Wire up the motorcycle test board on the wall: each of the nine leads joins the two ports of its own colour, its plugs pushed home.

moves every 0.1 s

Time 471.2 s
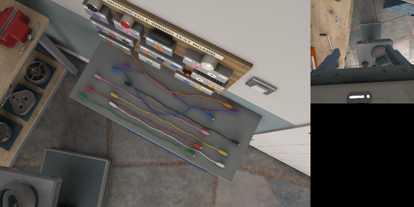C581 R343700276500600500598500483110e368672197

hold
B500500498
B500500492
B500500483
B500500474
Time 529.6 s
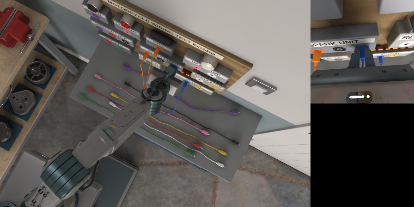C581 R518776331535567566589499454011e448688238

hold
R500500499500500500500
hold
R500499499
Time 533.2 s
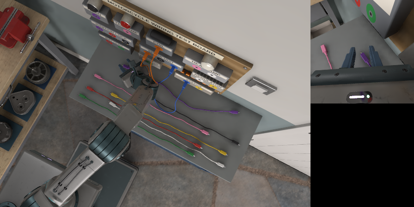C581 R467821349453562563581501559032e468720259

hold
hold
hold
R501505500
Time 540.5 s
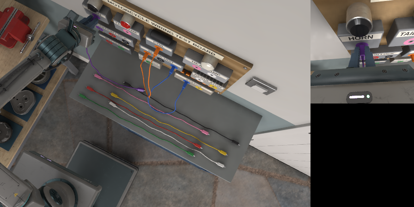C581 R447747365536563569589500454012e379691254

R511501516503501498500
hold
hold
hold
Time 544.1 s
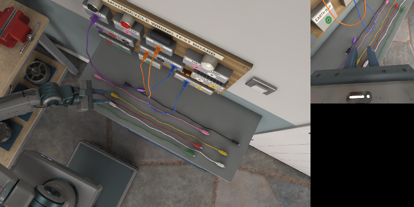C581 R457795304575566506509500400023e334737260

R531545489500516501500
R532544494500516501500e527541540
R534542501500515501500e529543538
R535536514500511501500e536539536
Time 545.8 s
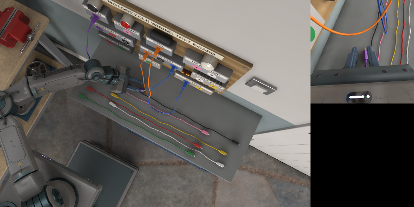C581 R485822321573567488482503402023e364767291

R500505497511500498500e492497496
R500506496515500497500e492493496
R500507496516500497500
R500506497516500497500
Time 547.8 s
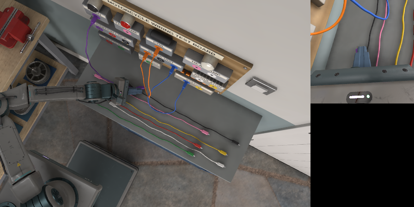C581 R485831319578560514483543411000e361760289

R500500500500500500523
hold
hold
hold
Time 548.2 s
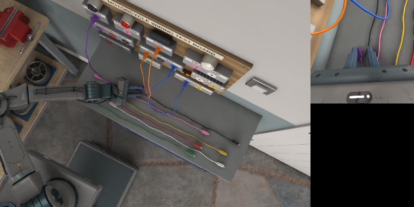C581 R485831319578560514483543411023e361760289

R500499500
R500493500
R500486500
R500480500
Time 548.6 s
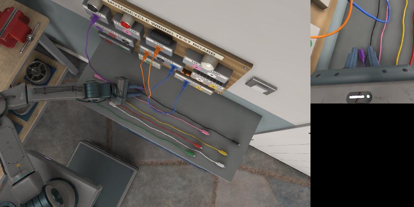C581 R485828319579560514483543411023e361757289

R500478499
R501484499
hold
hold
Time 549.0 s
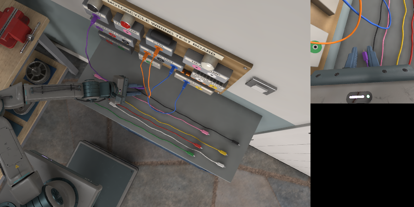C581 R485822319578560514483543411023e361751288

R500500500
hold
hold
R500501501498499501500
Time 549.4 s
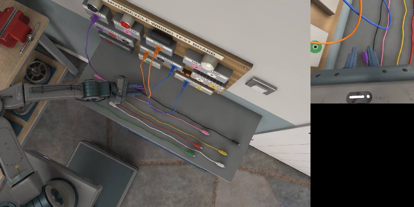C581 R485822319578560514483543411023e361751288

R500501502495498501500
R500500504491495502500e500506501
R500501505486493502500e502507502
R501500506484492502500e503510503
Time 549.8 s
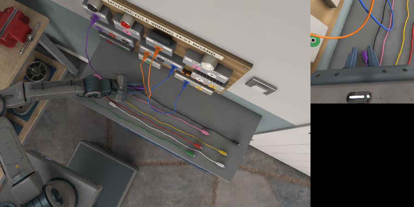C581 R485822320576564511490528405023e361753288

R501501505483491502500
R500501505483491501500
R500501505484492500500
R500501504488494500500
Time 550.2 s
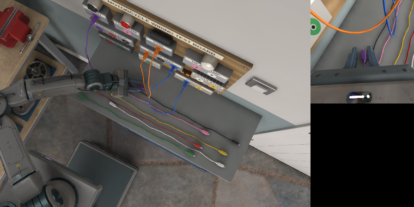C581 R485822322575567504502505400023e362757289

R500501503492496500500
hold
hold
hold
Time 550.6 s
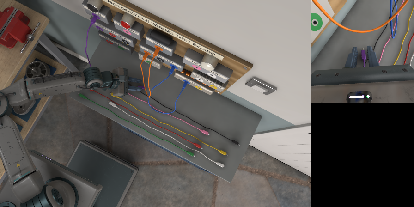C581 R485823323574567503504500400023e363759290

R496503500
R490508500
R485517500
R486524499
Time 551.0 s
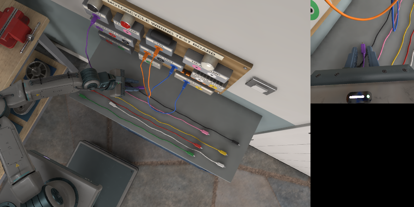C581 R481828323574567503504500400023e360761288

R498522500
R512514500e513508507
R517506500e515503508
R514502500
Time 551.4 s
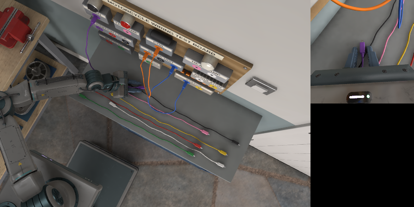C581 R485833323574567503504500400023e362765290

hold
R502501500
hold
R500500500500500500477
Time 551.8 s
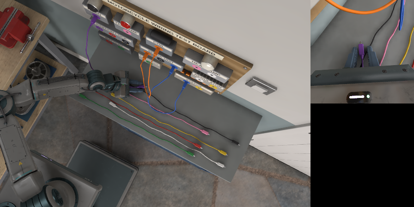C581 R486833323574567503504500400023e364765291

hold
hold
hold
hold
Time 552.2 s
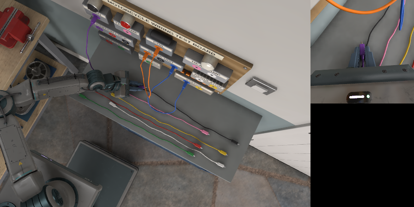C581 R486833323574567503504500400012e364765291

hold
hold
R500493499
R500485498
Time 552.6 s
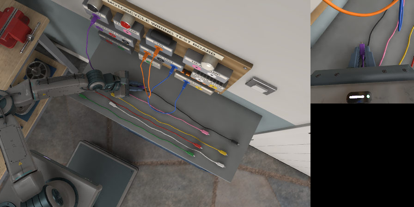C581 R486831323574567503504500400011e364764291

R496474492500497500500
R491469485500495500500
R486476480500493500500e492451487
R482489479499493500500e495452485
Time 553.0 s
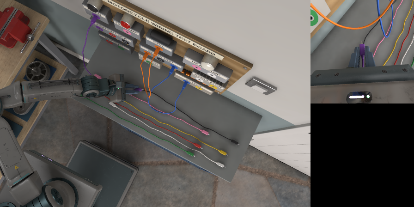C581 R481821317574567509512500401011e361748287

R480496479499492499500e500448483
R473489484500491499500e487462478
R464477491500489499500e465486471
R457469501499486499500e454492464
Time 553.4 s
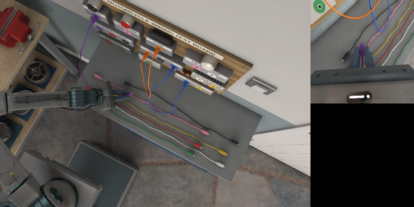C581 R471816312573566519524501403011e355733278

R456466506499485499500e462484460
R458466508500486500500e470475458
R459466508501486499500e477471456
R457466509501486499500e482469453
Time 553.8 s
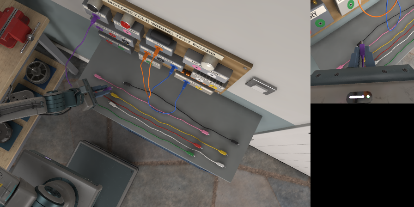C581 R450800315567565536547500412011e341724260

R458466508500486499500
R458465509500485499500
R458465511501485499500
R464466520501486500500
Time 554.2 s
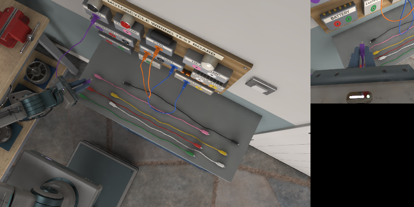C581 R432785319559564550565500424011e337712239

R473468532501486500500e502488485
R491477542500485499500e525475505
R508488548500485499500e546465523
R521495550501486500500e545479537
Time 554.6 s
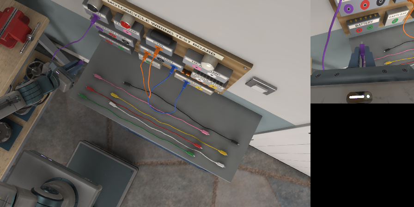C581 R430777336548563561579500439011e345703240

R526497550501486500500e532501545
R524499549501487499500e522515547
R523500547501489499500
R520500537501493500500
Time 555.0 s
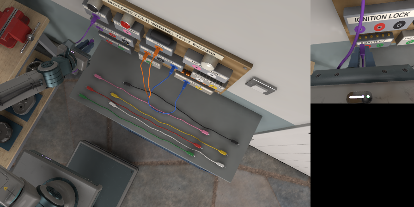C581 R438776354538562568588500452011e356706258

R515500525
R508500513
R503500505
hold
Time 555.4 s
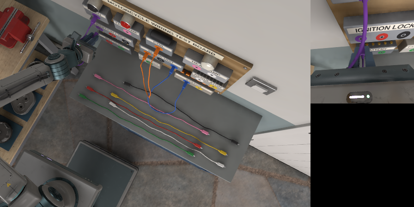C581 R442776361536562570589500454011e360708264

hold
hold
hold
hold
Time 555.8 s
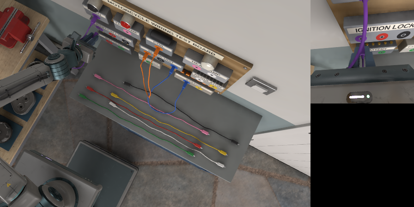C581 R442776361536562570589500454011e360708264

hold
hold
hold
hold
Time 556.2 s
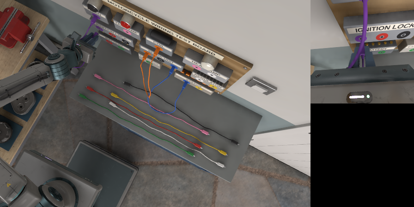C581 R442776361536562570589500454011e360708264

hold
R502503504
R504505509
R505504511
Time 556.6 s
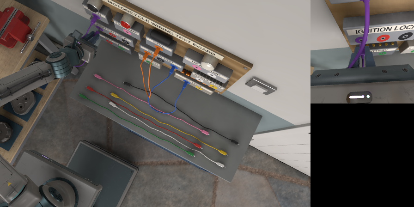C581 R443778364536562570589500454011e361710266

R504501509
R505499508
R506500510501500499500
R508501511
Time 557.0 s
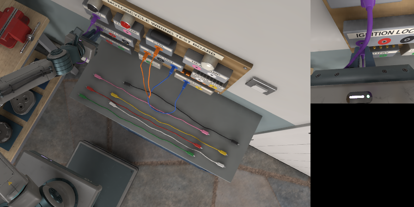C581 R444777366536562570589500454011e363711268

R509501513502501499500
R510501513
R511501517
R511501517503500498500
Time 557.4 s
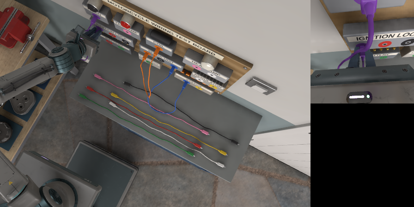C581 R445777368536562570589500454012e364711270

hold
hold
R508502510501501499500
hold
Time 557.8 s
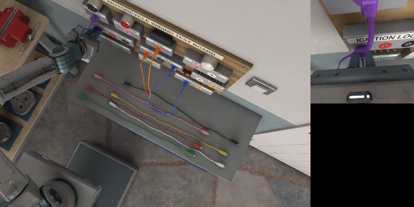C581 R445777368536561570589500454011e364712270

hold
hold
hold
hold
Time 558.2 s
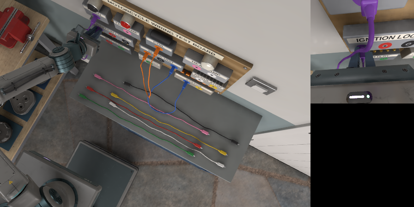C581 R445777368536561570589500454011e364712270

hold
hold
R504501505500501500500
R501501500499500501500
R500501499
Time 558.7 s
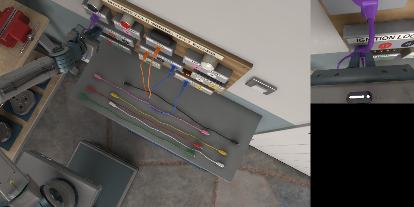C581 R445777368536562570589500454011e364711269

R500501499499500500500
R500501499
hold
hold
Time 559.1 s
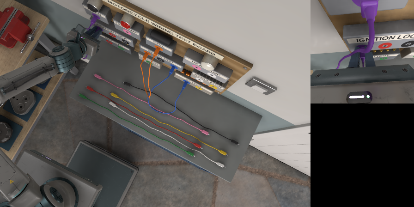C581 R445777368536562570589500454011e364711269

hold
R499501499
R499501499e498503500
R499501499499500500512
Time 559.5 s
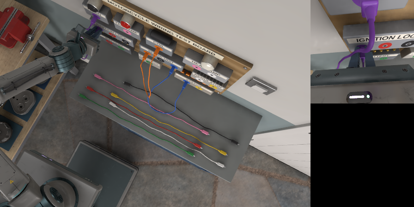C581 R445777368536562570589500454011e364711269

hold
hold
hold
R500499499
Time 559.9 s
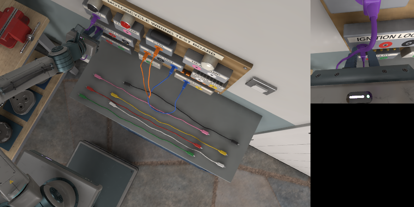C581 R445778368536562569589500454023e364712269

R498497494
R495494487
R488492475500499500500
R481492464500496500500
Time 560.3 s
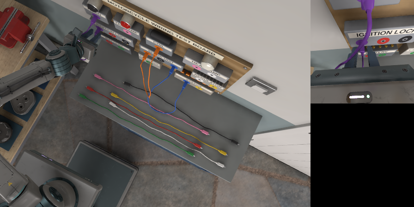C581 R442776362536562570589499455023e362708264

R476495456500491501500e484481466
R475498453499487501500
R474500453499484500500
R474501452499482500500
